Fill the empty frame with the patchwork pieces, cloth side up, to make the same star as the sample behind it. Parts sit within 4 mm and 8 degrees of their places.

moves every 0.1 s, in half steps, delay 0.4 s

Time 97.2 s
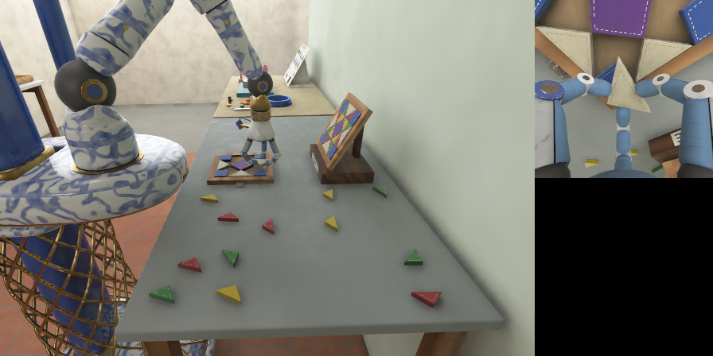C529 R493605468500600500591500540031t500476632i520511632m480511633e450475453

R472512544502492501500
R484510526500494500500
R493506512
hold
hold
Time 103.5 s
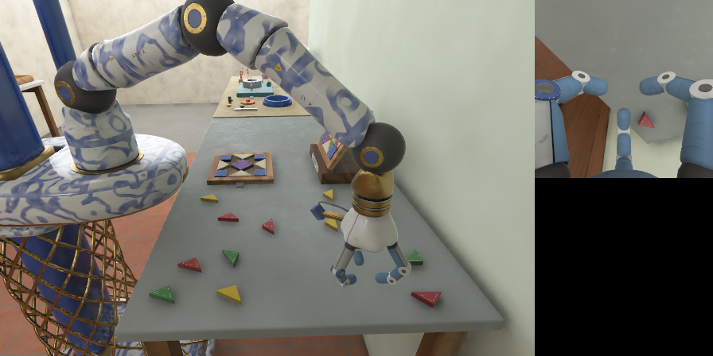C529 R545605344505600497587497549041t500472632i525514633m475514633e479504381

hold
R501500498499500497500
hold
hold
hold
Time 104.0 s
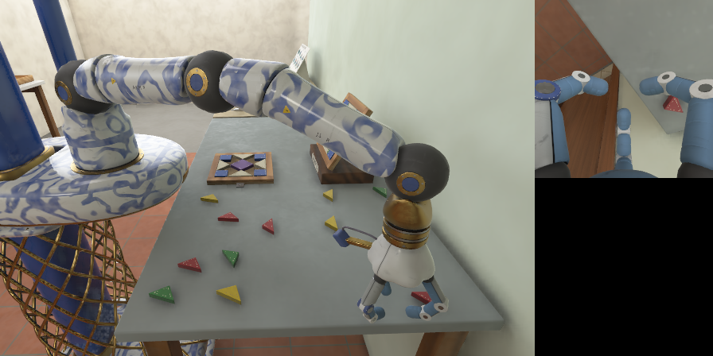C529 R551606331506600497587496548041t500472632i525514633m475514633e479523372

B502501500
B509504500
B519509500
B527513500
B532515500
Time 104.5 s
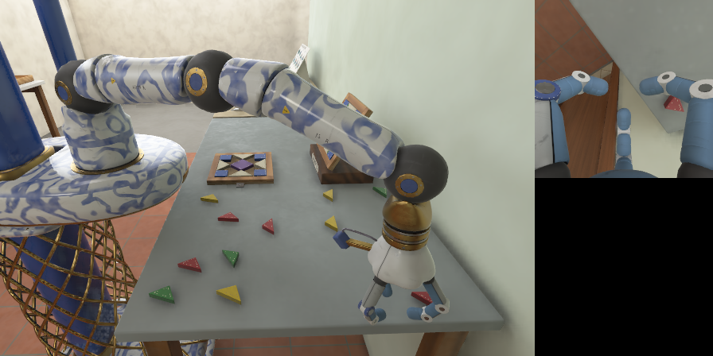C529 R551606330507600497587496548041t500472632i525514633m475514633e479522372

B533516500
B530515500
B525512500
B517508500
B508504500
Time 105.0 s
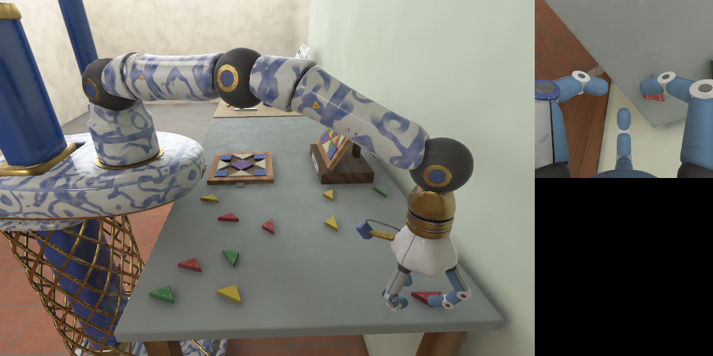C529 R564606337507600497587495548041t500472632i525514633m475514633e490522377

hold
hold
hold
hold
hold
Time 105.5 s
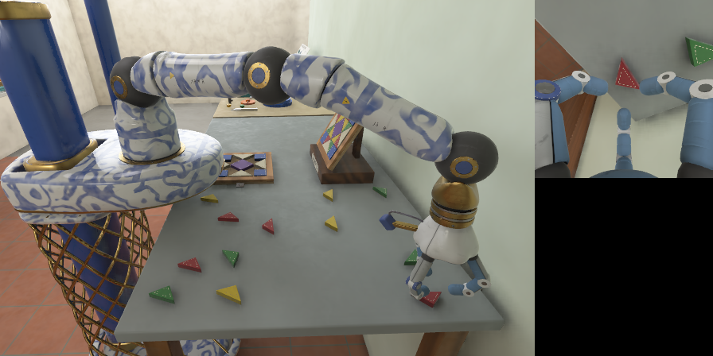C529 R574606342507600496587496548041t500472632i525514633m475514633e502522383

R502516501500498500500t500503500i498499500m502498499
R504532502t500501500i499500500m502499499
R504536502t500503499i496498498m504497498
R502532501t500503500i497498500m503498500
R500524500t500501499i498499499m502499499
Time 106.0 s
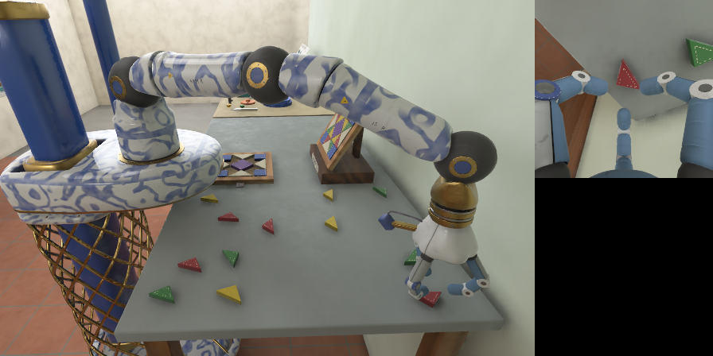C529 R574607342507600496587496548041t500472632i525514633m475514633e501522383

R500516500t500500501i499500501m501500501
Rt500499500i499500500m501500500
R500502500t500502499i497498499m503498499
Rt500501500i500499500m501500500
Rt500503500i497498499m503498499
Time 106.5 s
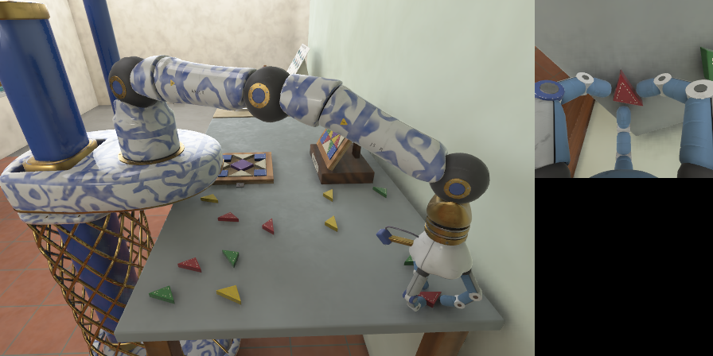C529 R574615342507600497587496549033t500475632i521512632m479512632e502530383

Rt500502501i499499501m501499501
Rt500504501i497498501m503498501
Rt500504500i497498501m503498501
Rt500504500i496498500m504498500
Rt500504500i495498500m504498500
Rt500500499i499500499m501499499
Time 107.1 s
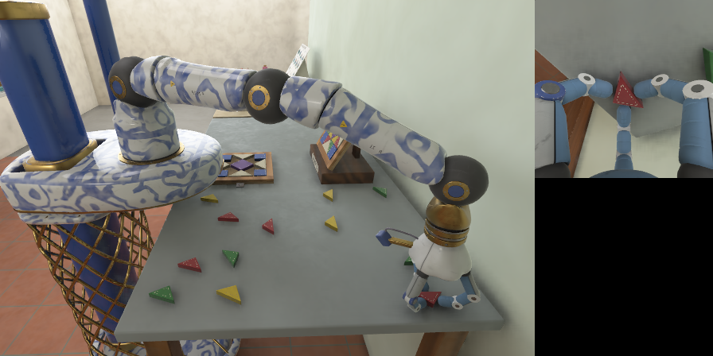C529 R574616342507600497587496549027t500477632i519510632m482510632e502531383

Rt500501498i497498497m503498497
hold
Rm503499498
R500494500498498499500i497499499
R499486502
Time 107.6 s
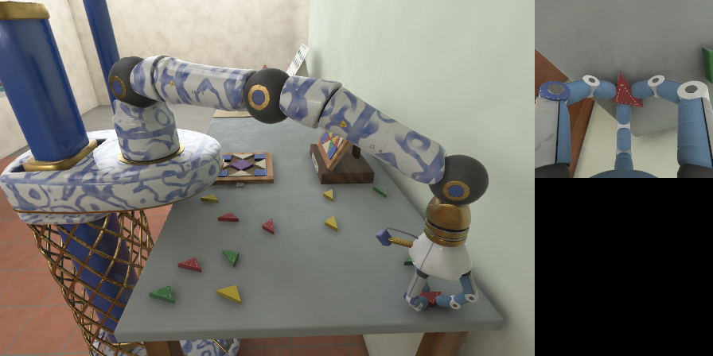C529 R574616342507600497587496549021t500481632i516509633m484508633e502531383

R491476513500496500500
R482468529500492500500t500501500i498499499m502500499
R469462549500490500500
R458462566501488503500m503499499
R447472578501488503500
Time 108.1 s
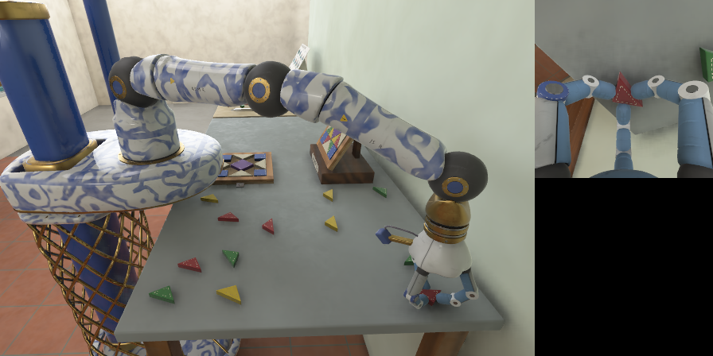C529 R574614342507600496586496550021t500481632i516509632m485508632e502528383

R443484585501488503500
R442492589501486503500
R442498589501486503500
R442502589501486503500
R442502589501488503500
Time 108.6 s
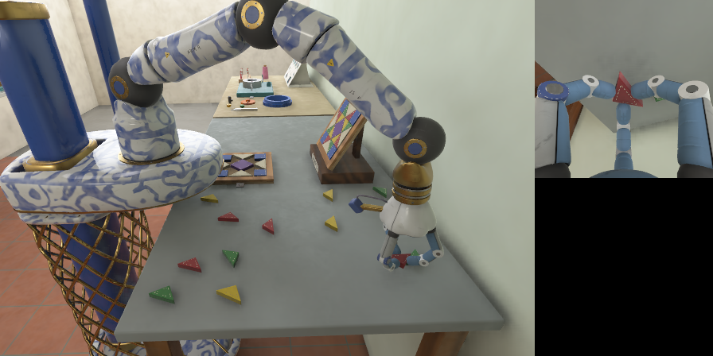C529 R563605359508600497581496559021t500481632i516509632m485508632e500500392

R442500589502488501500
R442500589502486501500m502499499
R441500586501486503500i498498499
R443500587501488503500
R443500587501488503500
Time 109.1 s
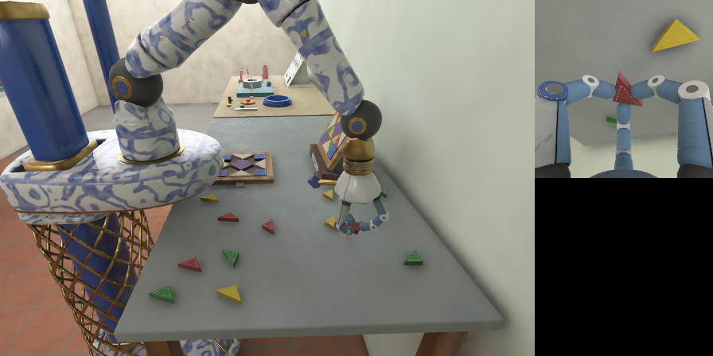C529 R547605383508600497572496569020t500481632i516509632m485508632e493482404

R443500587502486501500i498499499m502500499
R441500586502486501500
R442500585501488503500
R443500587501488503500
R443500587502488501500
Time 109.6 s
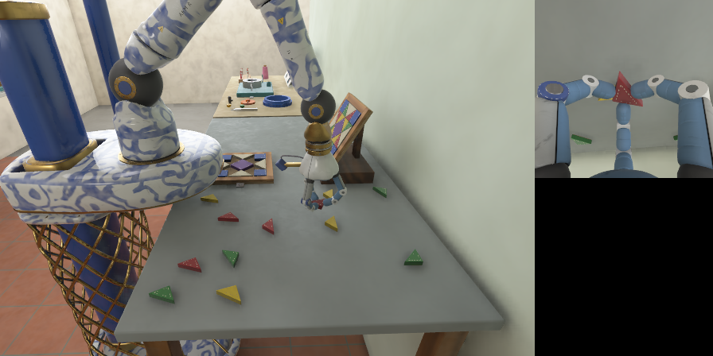C529 R530605408508600499563496578020t500481632i516508632m485508632e487472415

R446500589502486501500
R449500593500486500500
R450500594500488500500
R453500593502488501500
R455500594502486501500
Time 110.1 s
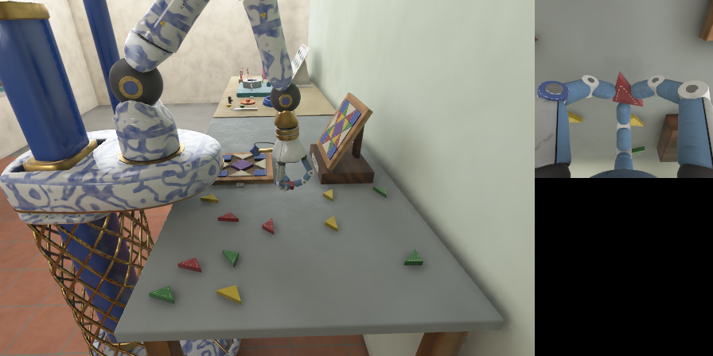C529 R514605432508600500553496585021t500481632i516508632m485508632e481467428

R454500596502486501500
R454498596502486501500
R455498594500486500500
R455500594500488500500e449506566
R453502593502488501500
